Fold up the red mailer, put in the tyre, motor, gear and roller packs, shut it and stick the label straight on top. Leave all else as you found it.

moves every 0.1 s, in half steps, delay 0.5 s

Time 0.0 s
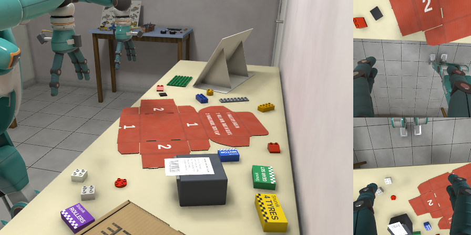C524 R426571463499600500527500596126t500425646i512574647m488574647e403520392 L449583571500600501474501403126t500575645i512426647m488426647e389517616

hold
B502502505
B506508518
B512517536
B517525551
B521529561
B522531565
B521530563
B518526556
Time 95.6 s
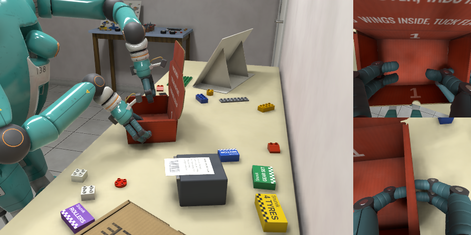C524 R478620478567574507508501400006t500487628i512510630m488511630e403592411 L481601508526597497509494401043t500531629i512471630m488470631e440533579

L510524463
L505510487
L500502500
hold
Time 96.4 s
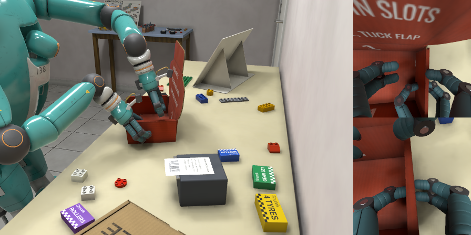C524 R478620478567574506508501400006t500487628i512510630m488511630e403592411 L489605489535593490509486401043t500531629i512471630m488471631e440538562

hold
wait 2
R500500500508500501500
R500500500516500502500e490498483
R500498500516500502500
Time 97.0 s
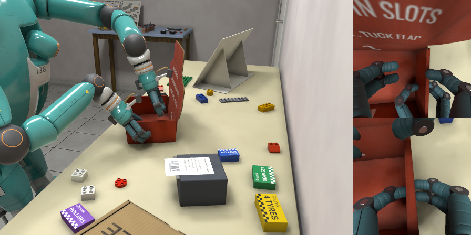C524 R477621478567574507508501400006t500487628i512510630m488511630e403592411 L489606489535593490509486401043t500531629i512471630m488471631e440538562

R500498500514498501500t500509495i500492495m500492496
Rt500511494i500491495m500491495
R500500500502500500500t500512493i500490494m500490495
R500500502492500499500m500491495
R500502502482500498500t500513492i500488493m500489494
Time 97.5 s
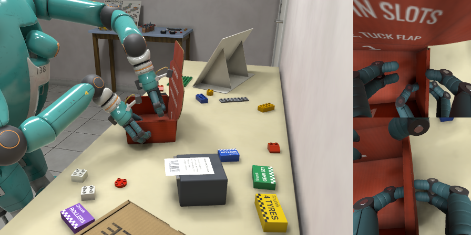C524 R477621478566574512508509401006t500487629i512509630m488511630e401592408 L489606489535593490509486401043t500531629i512471630m488471631e440538563

R500504500478500498500
R498504500480500498500
R500502500488500499500t500512494i500489494m500491495
Rt500509496i500491496m500493497
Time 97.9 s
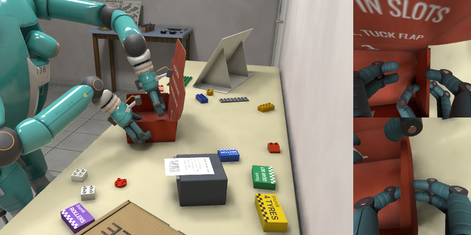C524 R477620478566574515509512401005t500488629i512509629m488510629e401592408 L489606489535593490509486401043t500531629i512471630m488471631e440538563

Rt500510495i500490495m500492496
Rt500512493i500488493m500491495
Rt500513492i500487492m500490494 L502502500
R500504500 L504512502500498500500
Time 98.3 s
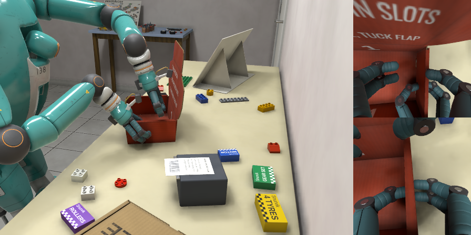C524 R477621478567574504509497400004t500488629i512509630m488509629e404592411 L489606489535593490509486401043t500531629i512471630m488471631e440538563

L506522503500496500500
R500506500 L504524504500496500500
L502520504
L501524508
L499526510
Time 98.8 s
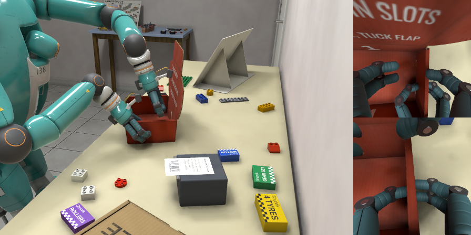C524 R477621478567574504509497400004t500488629i512509630m488509630e404592411 L489607489535593490510486401043t500531629i512471630m488471631e440538562

L499526510t500500503
L499524508t500500504
Lt500499505
hold
